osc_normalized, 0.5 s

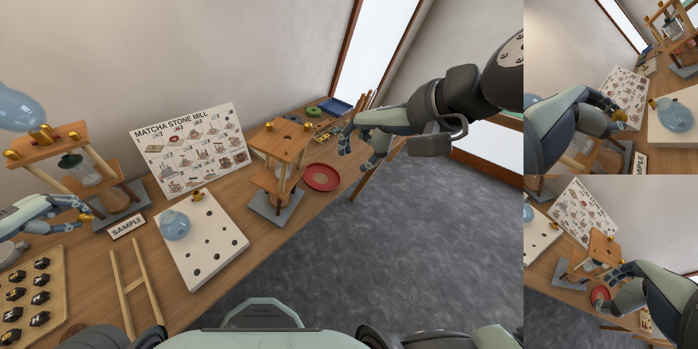R 362 -169 422, 1 0 -100, 92 39 1, 34, tips 13 16 104, 20 63 105, 5 63 105, -8 34 55. L 314 401 290, 36 -24 -90, -88 24 -41, 16, tips 13 -23 105, 20 -52 106, 5 -50 105, -8 -36 47. Base. Head 0 49. Camera 129 1 640, 66 0 -75, 0 -100 0

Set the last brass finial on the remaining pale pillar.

[-0.001, -0.002, 0.000, 0.000, 0.000, 0.000, 0.15, 0.000, 0.000, 0.000, 0.000, 0.000, 0.000, 0.000, 0.000, 0.000, 0.000, 0.000, 0.000, 0.178, -0.675, 0.242, 0.108, -0.012, -0.218, 0.97, -0.011, -0.006, 0.000, 0.000, 0.000, 0.000, 0.000, 0.000, 0.000, 0.000, -0.008, -0.004, 0.000, 0.000, 0.000, 0.000, 0.000]
